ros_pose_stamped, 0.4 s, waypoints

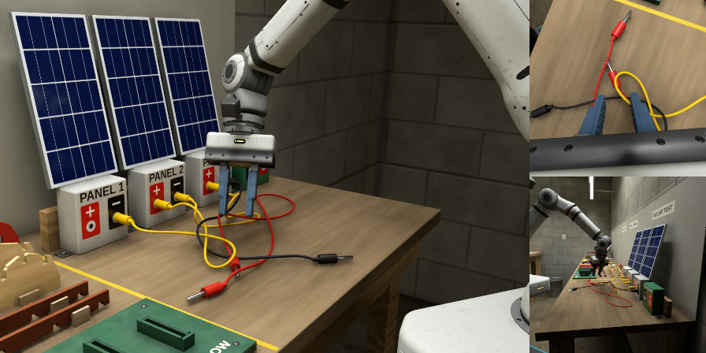R 468 295 86, -37 21 -90, 51 86 0, 32. Camera -330 595 375, 88 -39 -26, -39 -92 3
pose: {position: {x: 0.4682, y: 0.2953, z: 0.0864}, orientation: {x: -0.256, y: -0.942, z: -0.055, w: 0.211}}
gripper: {position: 0.0316}

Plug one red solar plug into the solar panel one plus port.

pose: {position: {x: 0.4351, y: 0.3094, z: 0.0604}, orientation: {x: -0.127, y: -0.967, z: -0.026, w: 0.219}}
